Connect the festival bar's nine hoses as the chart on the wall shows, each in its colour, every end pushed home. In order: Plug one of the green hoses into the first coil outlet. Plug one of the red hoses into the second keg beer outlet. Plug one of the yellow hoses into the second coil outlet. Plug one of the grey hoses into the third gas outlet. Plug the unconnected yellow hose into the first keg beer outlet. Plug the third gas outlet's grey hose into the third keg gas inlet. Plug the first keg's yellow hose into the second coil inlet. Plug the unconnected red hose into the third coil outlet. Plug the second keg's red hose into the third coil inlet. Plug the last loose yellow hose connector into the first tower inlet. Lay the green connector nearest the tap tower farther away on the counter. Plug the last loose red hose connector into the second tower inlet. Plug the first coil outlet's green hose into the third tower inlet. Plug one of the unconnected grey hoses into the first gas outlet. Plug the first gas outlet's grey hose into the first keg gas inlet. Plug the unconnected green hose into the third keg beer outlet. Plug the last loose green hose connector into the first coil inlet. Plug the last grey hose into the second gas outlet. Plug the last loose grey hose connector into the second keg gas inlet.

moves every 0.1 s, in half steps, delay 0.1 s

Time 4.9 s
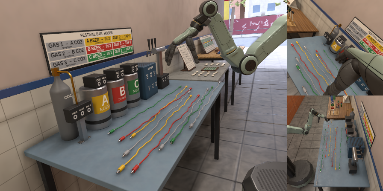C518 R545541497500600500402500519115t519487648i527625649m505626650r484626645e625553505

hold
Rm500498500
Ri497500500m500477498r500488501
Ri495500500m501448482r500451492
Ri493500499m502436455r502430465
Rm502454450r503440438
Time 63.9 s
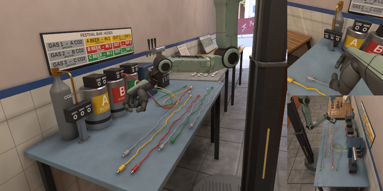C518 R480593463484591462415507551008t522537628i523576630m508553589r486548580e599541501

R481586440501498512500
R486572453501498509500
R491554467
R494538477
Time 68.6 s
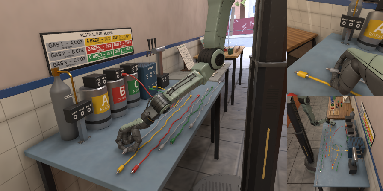C518 R469624440476589462416500554001t522541628i525568630m508554576r486552567e578540489

R485448520487540495500t503520490i504482489
R478450521484544494500t503522489i504480488
R473454521482546496500t504523487i504479486
R471456525484546494500
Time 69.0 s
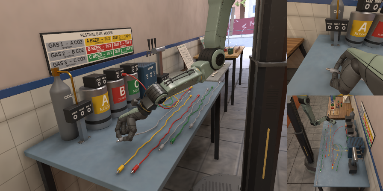C518 R465612444467586460436511576001t522541628i525568630m508555575r486552567e578540489

R473458527483546493500
R472458530481546494500
R472462533481546494500
R467464533481544494500
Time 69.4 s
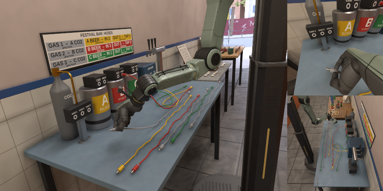C518 R459603450457582462467525591001t522541628i525568630m508555575r486552567e573538487

R467468536481544494500
R466468539481544494500
R467470540480544492500
R465474544478544493500
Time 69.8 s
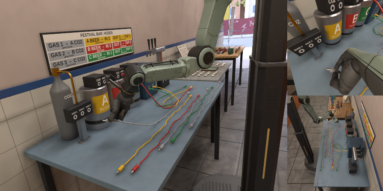C518 R451596459448578465499540592001t522541628i525568630m508555575r486552567e564536485

R460480548478544493500
R456484549480542492500
R455488547483536493500
R459492542487528495500
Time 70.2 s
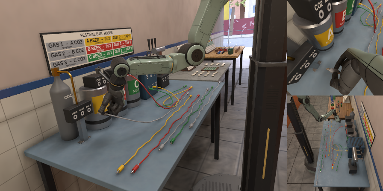C518 R442592469442576471530554579001t522541628i525568630m508555575r486552567e553532485

R463496534492518496500
R469498525496510498500
R477498516
R489498508
